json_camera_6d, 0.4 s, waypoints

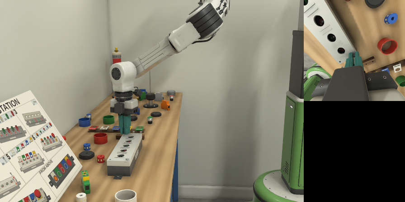R -102 113 1230, 2 97 23, -91 -8 41, 8. Base. Camera 459, -3 -97 -23
{"arm": {"position": [-0.102, 0.113, 1.230], "rotation": [-0.414, 0.220, -0.883, -0.910, -0.076, 0.408], "gripper": 0.008}, "base": [0.000, 0.000, 0.000]}

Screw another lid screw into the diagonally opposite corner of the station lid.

{"arm": {"position": [-0.102, 0.113, 1.230], "rotation": [-0.962, 0.086, -0.258, -0.271, -0.221, 0.937], "gripper": 0.000}, "base": [0.000, 0.000, 0.000]}
